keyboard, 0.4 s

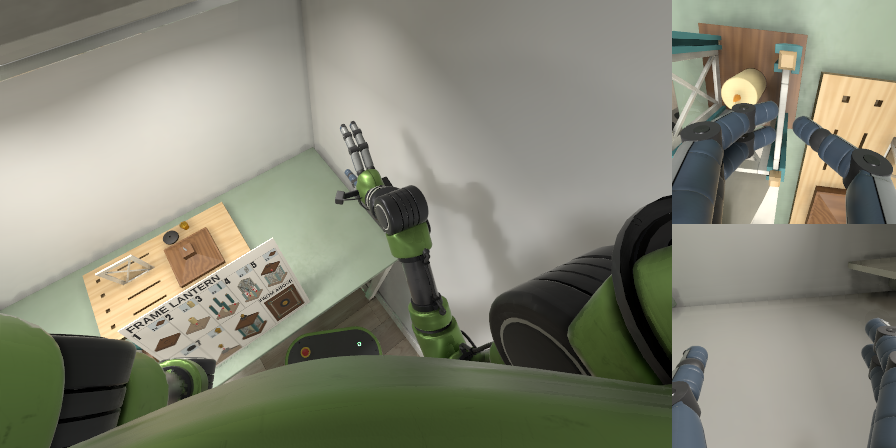R 32 532 445, -38 8 92, -3 -100 7, 126, tips 0 -75 146, 12 74 147, -12 74 147. L -663 794 -1, 2 100 -4, -59 5 81, 12, tips 0 16 145, 12 -13 147, -12 -13 146. Base. Head -8 64. Camera 977, 0 90 44, 100 0 0

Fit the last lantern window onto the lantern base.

L> a9 r5 w94 i1 j1 z7
